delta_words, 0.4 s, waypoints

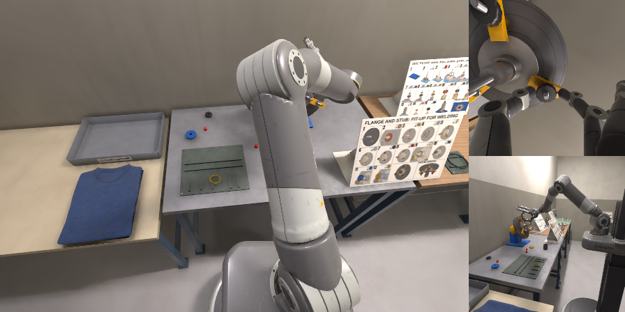R 306 521 808, -10 42 90, -45 -83 33, 43, tips 0 -34 176, 30 124 157, 0 32 178, -30 124 157. Base. Head 0 54. Camera 1694, 0 81 59, 100 0 0

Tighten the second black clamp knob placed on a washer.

R right 0 tipaway 0 close 8t500504499i500500500m500496500r500499501 B500500500
